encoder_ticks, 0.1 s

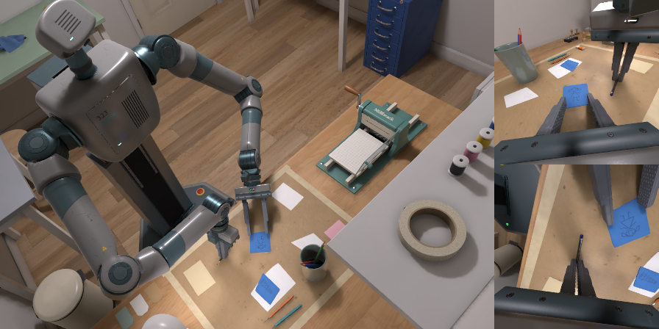R joints 69 21 -103 105 -116 90 -5, 492 -96 15, 2 -23 -97, 100 8 0, 6. L joints 17 37 -53 112 -152 33 9, 546 42 19, 55 -65 -53, -77 -64 0, 52. Torso joints 758. Base. Camera 1054 -315 1276, -46 37 -81, 78 60 -17
2835,2285,878,3244,729,3067,1992,6,2242,2467,1443,3321,316,2426,2149,52,758,0,0,2048

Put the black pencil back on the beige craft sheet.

2849,2297,898,3255,753,3085,2025,0,2242,2467,1443,3322,315,2427,2149,52,757,0,0,2048
